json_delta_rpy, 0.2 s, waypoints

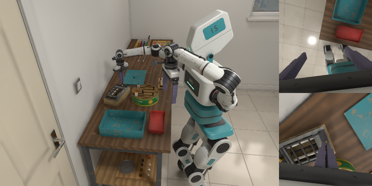R 525 -556 113, 0 0 -100, -91 -41 0, 3. L 346 141 387, 0 0 -100, 0 -100 0, 128. Base. Camera 698 1046 1025, -17 -82 -54, -97 22 -3

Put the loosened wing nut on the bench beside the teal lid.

{"right": {"position": {"x": -2.9, "y": -3.0, "z": 10.0}, "rotation": {"roll": -0.1, "pitch": -0.1, "yaw": 0.0}, "grip": 0.00}, "left": {"position": {"x": -0.1, "y": 0.0, "z": 0.0}}, "base": {"forward": 0.1, "left": 0.0, "turn_left": 0.0}}
